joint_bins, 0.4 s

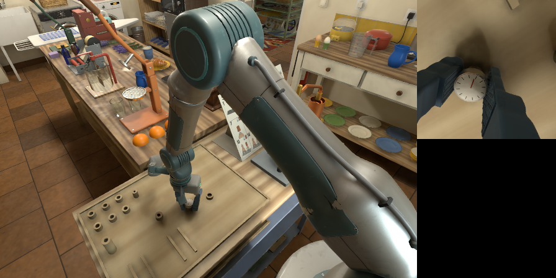R joints 5 52 109 1 19 52, 536 -43 27, 0 0 -100, 84 54 0, 28. Torso joints 312. Base. Camera 148 234 738, 52 -55 -66, -74 -67 -3

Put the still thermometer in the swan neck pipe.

128 118 131 128 135 129 1 128 128 128 128
